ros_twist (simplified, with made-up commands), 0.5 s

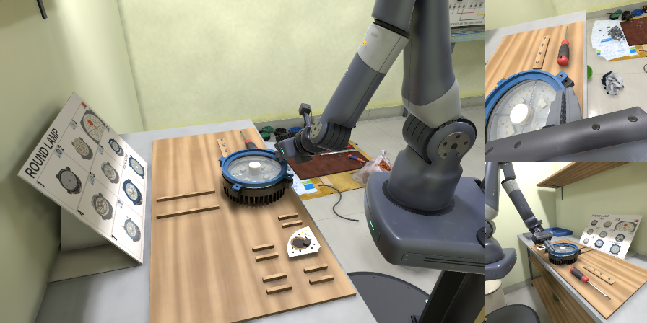R 409 -82 95, 49 -62 -61, -79 -62 0, 4. Camera 384 696 545, 15 -84 -52, -99 -16 -2

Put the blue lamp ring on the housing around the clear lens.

twist: {linear: {x: 0.000, y: 0.000, z: -0.015}, angular: {x: 0.01, y: 0.00, z: -0.02}}
gripper: {position: 0.000}
